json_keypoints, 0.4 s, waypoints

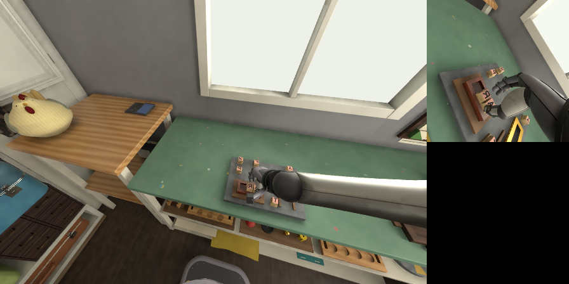R 407 -67 90, -1 0 -100, 93 36 -1, 31, tips 12 18 105, 20 61 106, 6 61 105, -8 34 55. Base. Camera 129 18 574, 67 17 -72, 25 -97 0
{"arm": {"points": [408.4, -66.4, 209.9, 383.9, -75.7, 90.1, 431.1, -57.4, 89.7], "thumb": [12.4, 17.9, 104.8], "index": [19.8, 61.0, 105.5], "middle": [5.7, 61.2, 105.5], "ring": [-8.1, 34.0, 55.1]}, "base": [0.0, 0.0, 0.000]}

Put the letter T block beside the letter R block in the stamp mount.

{"arm": {"points": [404.8, -82.4, 212.7, 389.7, -103.8, 92.8, 419.4, -61.2, 92.7], "thumb": [12.5, 17.0, 104.8], "index": [19.8, 62.1, 105.5], "middle": [5.7, 61.4, 105.4], "ring": [-8.2, 33.9, 54.9]}}
